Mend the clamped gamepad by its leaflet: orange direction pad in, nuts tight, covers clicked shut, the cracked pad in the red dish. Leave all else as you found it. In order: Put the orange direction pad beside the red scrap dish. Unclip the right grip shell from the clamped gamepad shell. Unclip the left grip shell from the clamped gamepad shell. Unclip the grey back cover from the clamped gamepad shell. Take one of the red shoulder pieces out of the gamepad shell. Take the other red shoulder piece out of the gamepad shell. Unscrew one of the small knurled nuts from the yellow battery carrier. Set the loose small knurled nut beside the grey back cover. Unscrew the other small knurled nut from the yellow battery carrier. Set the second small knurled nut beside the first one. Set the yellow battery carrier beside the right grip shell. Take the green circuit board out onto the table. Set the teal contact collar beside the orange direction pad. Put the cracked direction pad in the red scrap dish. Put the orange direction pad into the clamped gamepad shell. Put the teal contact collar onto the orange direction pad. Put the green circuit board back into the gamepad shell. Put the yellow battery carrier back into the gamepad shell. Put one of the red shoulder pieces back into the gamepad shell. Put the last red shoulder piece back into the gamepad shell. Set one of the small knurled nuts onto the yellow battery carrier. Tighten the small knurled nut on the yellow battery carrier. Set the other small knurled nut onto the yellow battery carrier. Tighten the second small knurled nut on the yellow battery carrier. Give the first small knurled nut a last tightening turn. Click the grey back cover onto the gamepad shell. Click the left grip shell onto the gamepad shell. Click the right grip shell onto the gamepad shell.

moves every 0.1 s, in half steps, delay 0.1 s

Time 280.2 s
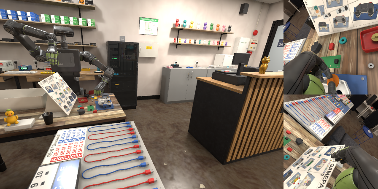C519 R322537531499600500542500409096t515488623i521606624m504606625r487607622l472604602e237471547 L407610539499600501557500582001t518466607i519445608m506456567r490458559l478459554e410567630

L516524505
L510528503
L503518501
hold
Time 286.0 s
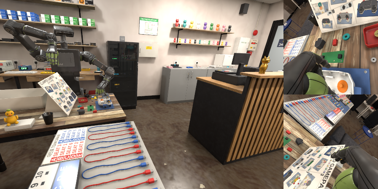C519 R322537531499600500542500409096t515488623i521606624m504606625r487607622l472604602e237471547 L410606539500600502555498584056t515502624i515407625m506457574r490460566l479461559e411566629

L453500480500496500500i500513500
L450506477500496500500t500498498i500513500
L451508479500496500500t500491499i500506500
L452508478498496501500t500489500i500505500
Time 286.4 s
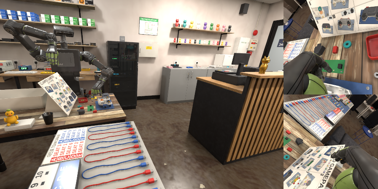C519 R322537531499600500542500409096t515488623i521606624m504606625r487607622l472604602e237471547 L401607535500600502553498585041t515495624i515422625m506457574r490460566l479461559e409567626

L452508478497496499500t500489500i500503500
L451510479500496500500t500499500i500503500
L451508479500496500500t500498500i501506500m500500498r500500498l500499498
L452508478498496501500t500497500i500501500m500499500r499500500l501500500
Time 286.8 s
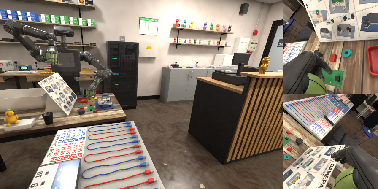C519 R322537531499600500542500409096t515488623i521606624m504606625r487607622l472604602e237471547 L391610530500600502550499587030t515485624i515425625m506457574r490460566l479461559e406570623

L452508478m500500501l500500501
L452508478500496500500t500498500i499500500m500500501r500500501l500500501
L452506478t500498500i500499500
L453508480498496501500
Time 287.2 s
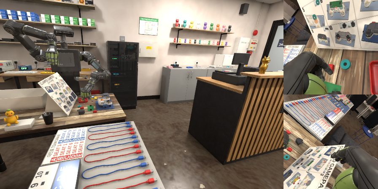C519 R322537531499600500542500409096t515488623i521606624m504606625r487607622l472604602e237471547 L381612525500600502547499588026t516482624i515427625m506457574r490460566l478461560e402573618

L453510480498496501500i500499500e482506479
L453514480500496500500
L462518481499496498500
L470526487
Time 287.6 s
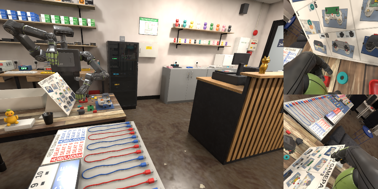C519 R322537531499600500542500409096t515488623i521606624m504606625r487607622l472604602e237471547 L371615520499600501545499589025t516481624i515426625m506457574r490460566l478461559e398575613

L483524493
hold
L496500501
hold
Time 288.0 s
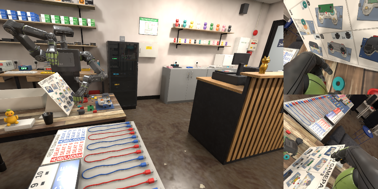C519 R322537531499600500542501409096t515488623i521606624m504606625r487607622l472604602e237471547 L369619518500600501544499590025t516481624i515426625m506457574r490460566l478461559e395577611

hold
L501502502
L501508502
L501514502
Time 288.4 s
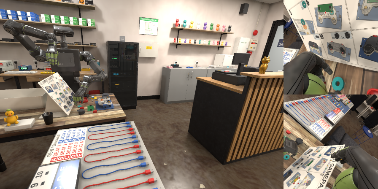C519 R322537531499600500542500409096t515488623i521606624m504606625r487607622l472604602e237471547 L369620518500600501544499590025t516481624i515426625m506457574r490460566l478461559e395577611

L498518501
L498512501
L498506501
hold
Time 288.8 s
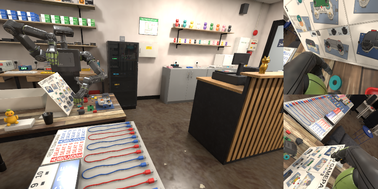C519 R322537531499600500542500409096t515488623i521606624m504606625r487607622l472604602e237471547 L369623518500600501545499590025t516481624i515426625m506457574r490460566l478461559e394578612

hold
Lt500494500i500506500
Lt499488500i500512500
Lt499488500i500512500
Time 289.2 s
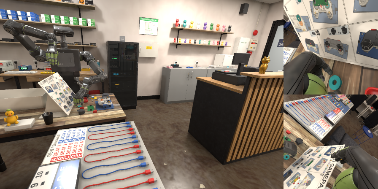C519 R322537531499600500542500409096t515488623i521606624m504606625r487607622l472604602e237471547 L369624518500600501544499590021t516478625i515429625m506457574r490460566l478461559e394578612

Lt500497500i500503500
Lt501495498i501505498m500500499r500500499
Lt501494498i501506498m500500497r500500497l501500498
Lt501492498i501508498
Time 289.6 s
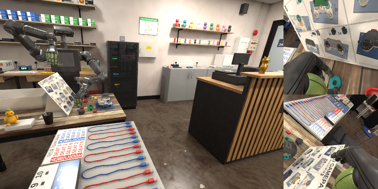C519 R322537531499600500542500409096t515488623i521606624m504606625r487607622l472604602e237471547 L369623518500600501544499590011t515472624i515436625m506456574r490459566l478461559e394578612

Lt500494499i500507499m500500497r500500497l500500497
Lt500494499i501506499m500500497r500500497
Lt500493498i501507498m500500497l500500498
Lt500492498i501508498m500500497r500499498l501499498
